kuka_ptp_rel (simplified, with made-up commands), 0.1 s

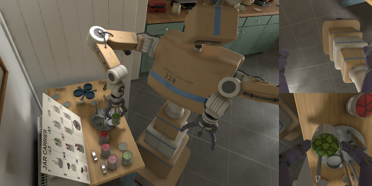R joints 111 31 -123 120 -62 4 -145, 336 -239 124, 1 1 -100, 76 -64 0, 47, tips 0 -32 146, 0 32 146. L joints 132 29 -107 129 -69 30 -80, 295 196 273, 0 0 -100, -1 -100 0, 126, tips 0 75 146, 0 -74 147. Torso joints 533. Base. Camera 835 168 955, -63 -35 -70, -57 82 10

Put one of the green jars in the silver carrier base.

R: PTP_REL {A1 -0.36, A2 2.25, A3 -1.31, A4 0.27, A5 0.34, A6 -1.14, A7 -1.71}
R: GRIP(32.7)
L: PTP_REL {A1 0.05, A2 0.02, A3 0.01, A4 -0.06, A5 -0.03, A6 0.08, A7 -0.07}
